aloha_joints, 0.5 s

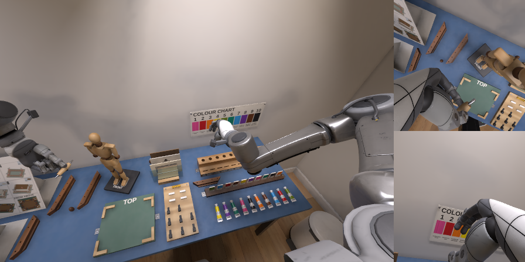R joints 66 69 -101 134 -9 -74 136, 595 -200 333, 47 23 -85, 87 -30 40, 42, tips 14 21 134, 26 79 135, 7 80 135, -11 44 71. L joints 90 81 -105 95 129 -72 80, 544 389 347, -43 -76 -50, -19 -46 87, 3, tips 16 -37 134, 17 -65 135, 7 -48 67, -11 -47 60. Torso joints 857. Base. Head -13 42. Camera 136 -18 802, 72 -17 -67, -23 -97 0
[1.568, 1.412, -1.833, 1.663, 2.247, -1.250, 1.403, 0.03, 0.016, -0.037, 0.134, 0.017, -0.065, 0.135, 0.007, -0.048, 0.067, -0.011, -0.047, 0.060, 1.144, 1.210, -1.762, 2.331, -0.166, -1.295, 2.372, 0.41, 0.014, 0.021, 0.134, 0.026, 0.079, 0.135, 0.007, 0.080, 0.135, -0.011, 0.044, 0.071, 0.857, 0.000, 0.000, 0.000, -0.229, 0.735]

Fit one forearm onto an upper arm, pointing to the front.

[1.402, 1.171, -1.811, 1.325, 2.273, -1.203, 1.261, 0.00, 0.015, -0.052, 0.129, 0.020, -0.049, 0.129, 0.007, -0.048, 0.067, -0.011, -0.047, 0.060, 1.142, 1.210, -1.763, 2.332, -0.170, -1.296, 2.374, 0.41, 0.014, 0.022, 0.134, 0.027, 0.080, 0.135, 0.007, 0.080, 0.135, -0.011, 0.043, 0.070, 0.858, 0.000, 0.000, 0.000, -0.228, 0.734]
